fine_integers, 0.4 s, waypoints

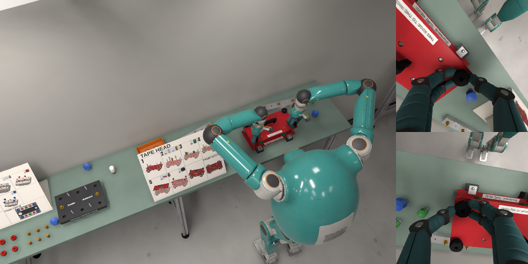R 391 -155 978, 1 1 -100, -21 98 0, 22, tips 0 -20 145, 12 19 146, -12 19 146. L 388 92 975, 2 1 -100, -73 69 -1, 22, tips 0 20 145, 12 -19 147, -12 -19 147. Base. Camera -490 720 2639, 52 -18 -83, -38 -93 -4
39079,-15502,97786,-3251,31150,94,2211,0,-2003,14486,1151,1907,14585,-1151,1928,14614,38793,9158,97544,-12351,28672,7,2176,0,2000,14491,1152,-1903,14653,-1152,-1869,14653,0,0,0

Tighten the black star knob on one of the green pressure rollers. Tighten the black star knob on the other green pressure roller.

39060,-15489,97795,-40,31325,54,724,0,-156,13697,1151,665,14145,-1152,589,14111,38815,9084,97634,-9332,29810,79,732,0,175,13702,1152,-347,14074,-1151,-413,14144,2,19,0
